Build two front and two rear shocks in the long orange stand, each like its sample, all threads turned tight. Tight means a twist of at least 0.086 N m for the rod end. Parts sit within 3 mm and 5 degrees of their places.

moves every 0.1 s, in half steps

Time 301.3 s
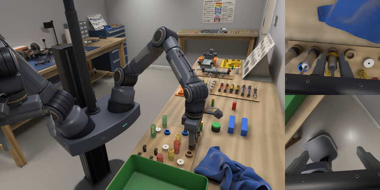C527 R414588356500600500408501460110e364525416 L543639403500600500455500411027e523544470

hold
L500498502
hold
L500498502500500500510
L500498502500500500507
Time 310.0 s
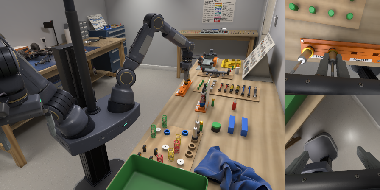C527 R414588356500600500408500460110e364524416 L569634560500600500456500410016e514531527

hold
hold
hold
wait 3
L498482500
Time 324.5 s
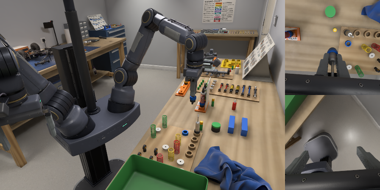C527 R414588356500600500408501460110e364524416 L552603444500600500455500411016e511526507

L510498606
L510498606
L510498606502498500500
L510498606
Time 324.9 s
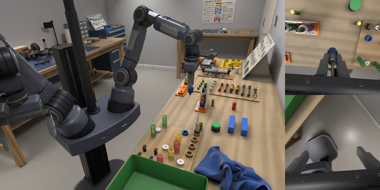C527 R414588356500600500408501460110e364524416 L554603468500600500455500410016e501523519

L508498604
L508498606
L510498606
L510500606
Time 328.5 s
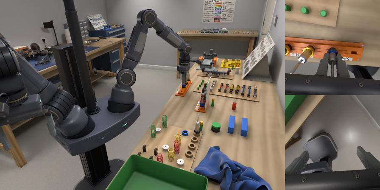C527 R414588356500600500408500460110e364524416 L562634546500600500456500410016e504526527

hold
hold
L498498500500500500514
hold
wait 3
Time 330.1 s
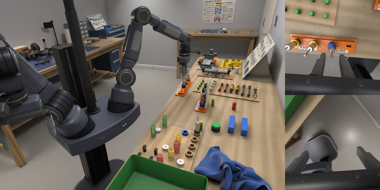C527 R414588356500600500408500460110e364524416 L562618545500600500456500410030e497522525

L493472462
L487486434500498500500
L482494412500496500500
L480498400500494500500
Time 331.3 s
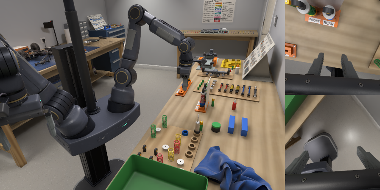C527 R414588356500600500408500460110e364524416 L551615482500600500467500405039e493521523

L480498396500492500500
L480498396500494500500
L480500394498494500500
L480500396498494500500
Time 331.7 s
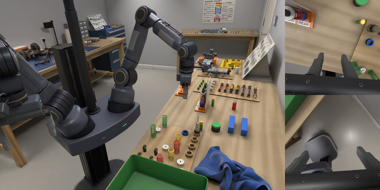C527 R414588356500600500408500460110e364524416 L547615458500600500472500404039e503523517

L480504394498494500500
L482510400498492500500
L482522400498492500500
L482536406500494500500e547530431
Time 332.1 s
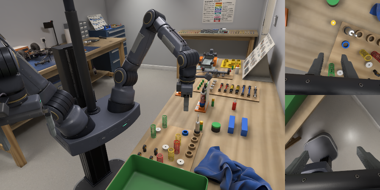C527 R414588356500600500408500460110e364524416 L543619435500600500478500403039e513527503

L485554428500496500500
L491562452
L494552476498498498500
L498536492
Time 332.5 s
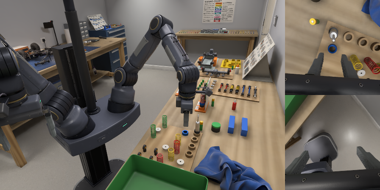C527 R414588356500600500408501460110e364524416 L541631426500600500480501402039e521533491

L500516500
hold
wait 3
L498500504
hold
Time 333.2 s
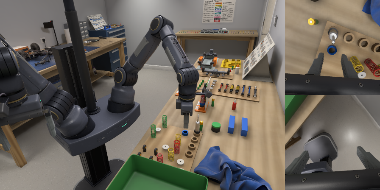C527 R414588356500600500408501460110e364524416 L541632426500600500480500402039e521534491

L500500504
hold
hold
hold
L498512502
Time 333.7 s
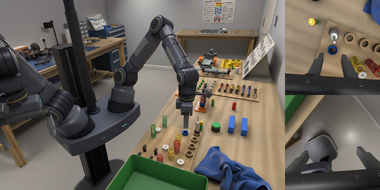C527 R414588356500600500408501460110e364524416 L541632426500600500480500402039e521534491

L498528502
L498542502
L500548502
L500542502
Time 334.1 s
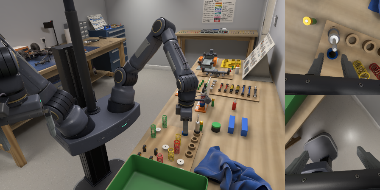C527 R414588356500600500408501460110e364524416 L541641426500600500480500402039e524537488

L500530502
L498518502
L498508502
L500502502
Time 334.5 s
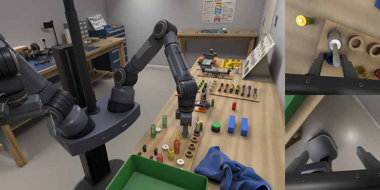C527 R414588356500600500408501460110e364524416 L541646426500600500480500402039e525539486

hold
L500498502500500500494
hold
hold
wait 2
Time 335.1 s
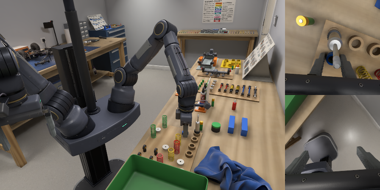C527 R414588356500600500408501460110e364524416 L541646426500600500480500402033e525539486

L500500502500500500494
hold
L500500502500500500494
hold
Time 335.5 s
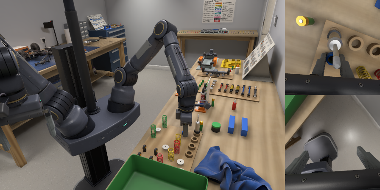C527 R414588356500600500408501460110e364524416 L541646426500600500480500402028e525539486

L498500502500500500494
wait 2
L498482502
L500462502
L500436502498504500500
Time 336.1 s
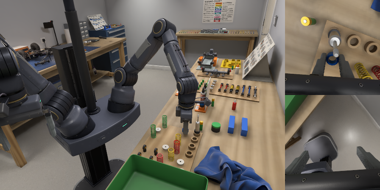C527 R414588356500600500408501460110e364524416 L541640426500600500479500402028e524537487

L500416502498508500500
L502404500500516500500e481480534
L508400498502522500500
L518420500502522502500
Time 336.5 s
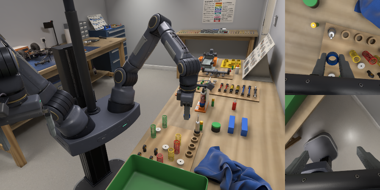C527 R414588356500600500408501460110e364524416 L542620426500600500467500406028e519532494

L526440496500520502500
L538468495500516500500
L544490495500512498500
L540498495500508500500
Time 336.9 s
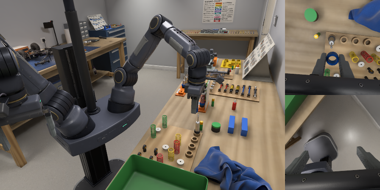C527 R414588356500600500408501460110e364524416 L551614424500600500456500410028e521533494

L532498497500504500500
L516500498
hold
hold
hold
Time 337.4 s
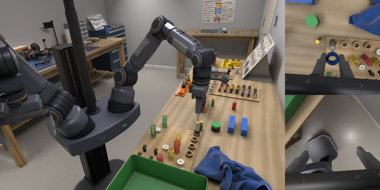C527 R414588356500600500408501460110e364524416 L554614424500600500455500411028e522535493

L498514502
L498532502
L498546502
L498552502
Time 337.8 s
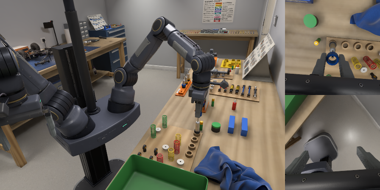C527 R414588356500600500408501460110e364524416 L554620424500600500455500411028e524536491

L498544502
L498534502
L500532502
L500534502
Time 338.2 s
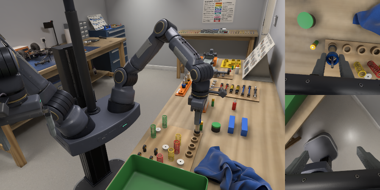C527 R414588356500600500408501460110e364524416 L554629424500600500455500411028e526539490

L500540502
L498544502
L498534502
L500518502
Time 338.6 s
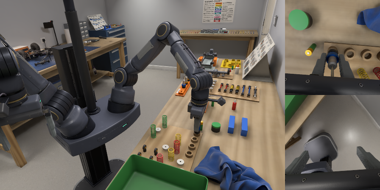C527 R414588356500600500408501460110e364524416 L554638424500600500455500411028e528541487

L500506502
hold
hold
hold
L498498500498502500510
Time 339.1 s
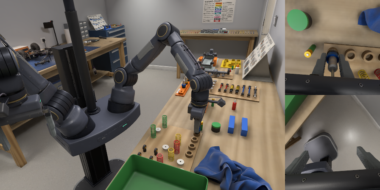C527 R414588356500600500408501460110e364524416 L554639424500600500455500411028e528542487

L498498500498502500507
L500498502500500500500
hold
hold
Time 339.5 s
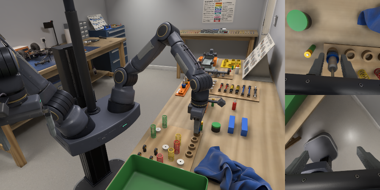C527 R414588356500600500408501460110e364524416 L554639424500600500455500411035e529542487

hold
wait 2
L498484502
L498472502
L500474502
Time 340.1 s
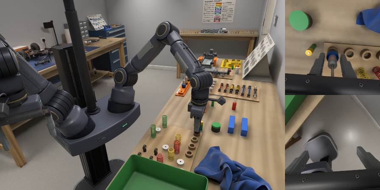C527 R414588356500600500408501460110e364524416 L554636424500600500455500411035e528540488

L500484502
L498492500
L498496500
hold
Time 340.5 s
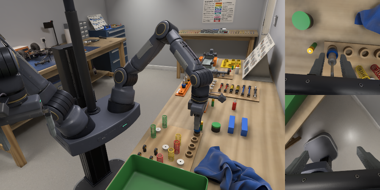C527 R414588356500600500408501460110e364524416 L554634424500600500455500411035e527540488

L500498502500500500465
Le506504504
hold
hold
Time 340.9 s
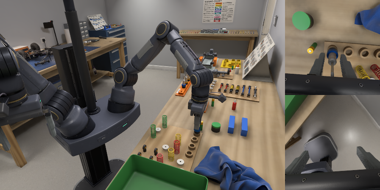C527 R414588356500600500408501460110e364524416 L554634424500600500455500411029e528540489

hold
hold
hold
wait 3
L498482502
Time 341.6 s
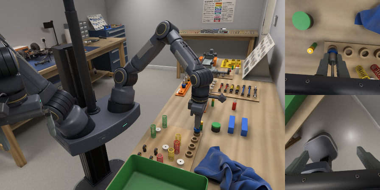C527 R414588356500600500408501460110e364524416 L554634424500600500455500411016e528540489

L498462502
L500436502
L500416504
L498410514
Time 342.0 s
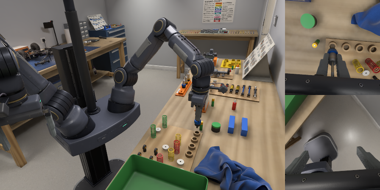C527 R414588356500600500408500460110e364524416 L554621424500600500455500411016e524536492

L497416528
L501430552
L501446578
L500464594
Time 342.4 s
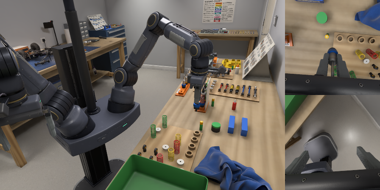C527 R414588356500600500408501460110e364524416 L554606435500600500455500411016e517530502

L500478602
L502490604
L502496604500498500500
L500498604
